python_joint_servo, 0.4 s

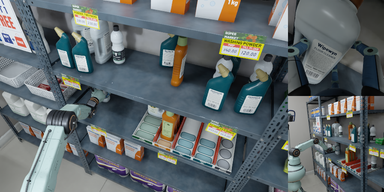R joints -20 65 66 18 -48 76, 832 248 147, 99 12 -1, 12 -99 1, 95, tips 0 -74 145, 38 21 147, -46 20 148. Torso joints 313. Base. Camera -39 -438 1071, 66 30 -69, 41 -91 0
arm.servo_j([-0.348, 1.142, 1.157, 0.308, -0.831, 1.325])
arm.gripper.move(0.095)
arm.move_thumb(0.000, -0.074, 0.145)
arm.move_index(0.038, 0.021, 0.147)
arm.move_middle(-0.046, 0.020, 0.148)
torso.move(0.313)
base.move(0.000, 0.000, 0.000)

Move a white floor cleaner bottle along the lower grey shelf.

arm.servo_j([-0.347, 1.124, 1.173, 0.305, -0.840, 1.342])
arm.gripper.move(0.080)
arm.move_thumb(0.000, -0.054, 0.148)
arm.move_index(0.029, 0.007, 0.144)
arm.move_middle(-0.033, 0.003, 0.145)
